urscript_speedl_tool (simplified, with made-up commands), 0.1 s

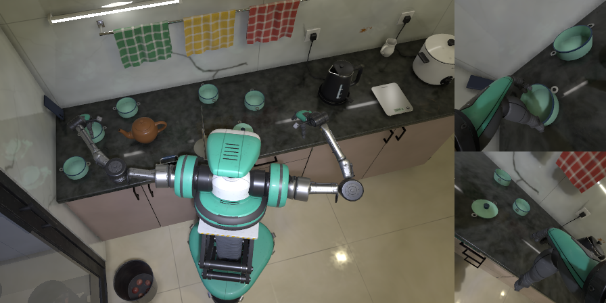R 345 1473 1035, -1 100 0, -32 0 95, 96, tips 15 -12 123, 21 106 124, 4 106 125, -13 107 122, -28 104 102. L -739 1587 1111, 0 100 0, 27 0 -96, 80, tips 15 0 126, 24 -94 126, 6 -95 125, -10 -41 66, -22 -39 60. Base. Camera 2518, -1 85 52, 100 1 0

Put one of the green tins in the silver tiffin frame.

right: speedl(in_tool([0.000, 0.000, 0.000, 0.00, 0.00, 0.00]), a=5)
right: rq_move(0)
right: set_thumb([0.000, 0.000, 0.000])
right: set_index([0.000, 0.000, 0.000])
right: set_middle([0.000, 0.000, 0.000])
right: set_ring([0.000, 0.000, 0.000])
right: set_little([0.000, 0.000, 0.000])
left: speedl(in_tool([-0.011, 0.070, -0.009, 0.05, 0.05, -0.05]), a=5)
left: rq_move(79)
left: set_thumb([0.000, 0.000, 0.000])
left: set_index([0.000, 0.041, -0.001])
left: set_middle([0.000, 0.040, 0.002])
left: set_ring([0.000, 0.000, 0.000])
left: set_little([0.000, 0.000, 0.000])
set_base([0.000, 0.000, 0.00])
